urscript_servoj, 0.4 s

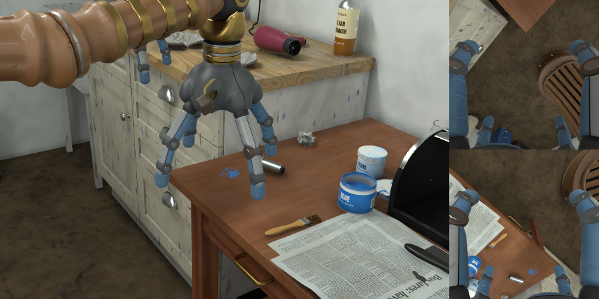R joints 82 34 -91 100 34 -98 -76, 565 -408 212, 0 0 -100, 0 100 0, 195, tips 0 -110 179, 109 0 179, 0 109 179, -109 0 179. L joints -79 45 90 101 -45 -97 71, 586 45 269, 0 0 -100, 0 -100 0, 195, tips 0 110 179, 110 0 179, 0 -110 179, -110 0 179. Torso joints 589. Camera 148 -1054 602, 50 75 -43, 84 -54 2
servoj([1.4361, 0.5961, -1.5870, 1.7453, 0.5995, -1.7045, -1.3252]) # right
rq_move(0) # right
set_thumb([0.000, -0.110, 0.179]) # right
set_index([0.109, 0.000, 0.179]) # right
set_middle([0.000, 0.109, 0.179]) # right
set_ring([-0.109, 0.000, 0.179]) # right
servoj([-1.3743, 0.7789, 1.5734, 1.7592, -0.7862, -1.7016, 1.2400]) # left
rq_move(0) # left
set_thumb([0.000, 0.110, 0.179]) # left
set_index([0.110, 0.000, 0.179]) # left
set_middle([0.000, -0.110, 0.179]) # left
set_ring([-0.110, 0.000, 0.179]) # left
set_torso([0.589])

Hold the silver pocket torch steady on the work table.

servoj([1.4341, 0.5961, -1.5852, 1.7432, 0.6013, -1.7043, -1.3251]) # right
rq_move(87) # right
set_thumb([0.000, -0.045, 0.189]) # right
set_index([0.073, 0.003, 0.190]) # right
set_middle([0.000, 0.073, 0.190]) # right
set_ring([-0.073, 0.002, 0.190]) # right
servoj([-1.3726, 0.7794, 1.5716, 1.7578, -0.7878, -1.7021, 1.2400]) # left
